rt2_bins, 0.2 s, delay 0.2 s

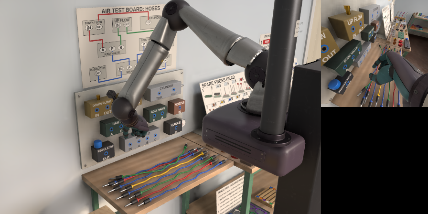R 557 111 1050, 50 2 -86, 3 -100 0, 9, tips 15 30 124, 16 64 125, 7 44 74, -10 40 66, -21 39 59. Base. Camera -405 790 1604, 71 -61 -35, -66 -75 0

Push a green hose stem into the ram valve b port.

0 130 131 114 127 125 156 230 128 128 128 128 128 128 128 128 128 128 128 128 128 128 128 128 128 128
